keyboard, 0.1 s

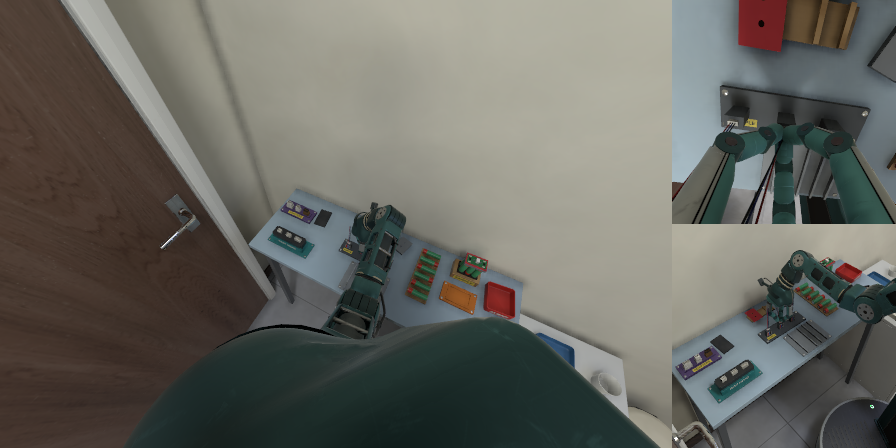R 99 761 438, 0 100 0, 65 0 -76, 0, tips 0 -9 153, 6 3 150, -5 3 149. Base. Head -35 55. Camera 824, 0 82 57, 100 0 0

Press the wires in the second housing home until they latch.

> d1 r1 s1
